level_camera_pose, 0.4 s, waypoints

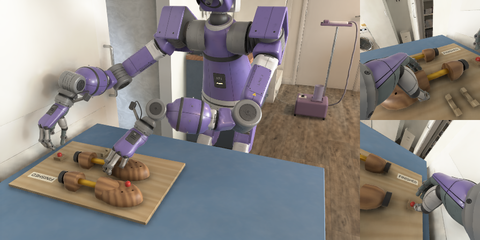R -434 489 894, 0 100 0, -63 0 -78, 22, tips 15 28 124, 24 65 125, 6 65 125, -10 40 66. L -217 522 816, -42 90 14, 40 4 91, 70, tips 15 -4 124, 24 -89 125, 6 -89 126, -9 -40 66. Base. Camera 559, 0 41 91, 100 1 0
R391622474500600500437500422022t500500500i500500500m500500500r500500500 L446631454458590514540504591070t500500500i500500500m500500500r500500500 B500500500

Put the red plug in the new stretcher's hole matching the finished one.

R391627474500600500437500422022 L446631454458589514540504592070m500499500r499500500
